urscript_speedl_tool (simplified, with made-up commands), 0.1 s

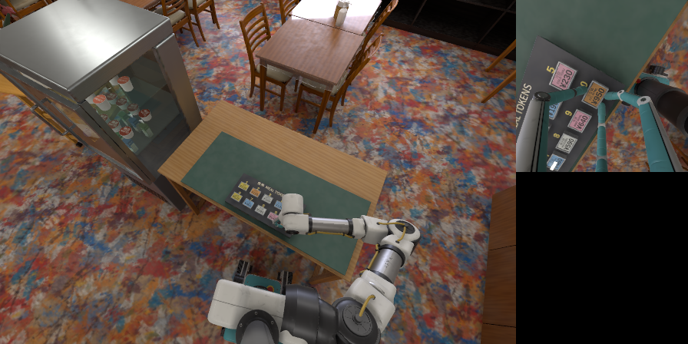R 125 1073 290, 0 100 0, -51 0 -86, 30, tips 0 -39 201, 10 6 200, -12 6 200. Base. Camera 1128, 0 88 48, 100 0 0

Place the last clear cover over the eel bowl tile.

speedl(in_tool([0.000, 0.000, 0.000, 0.00, 0.00, 0.00]), a=5)
rq_move(190)
set_thumb([0.000, -0.022, 0.000])
set_index([0.000, 0.000, 0.000])
set_middle([0.000, 0.000, 0.000])
set_base([0.000, 0.000, 0.00])
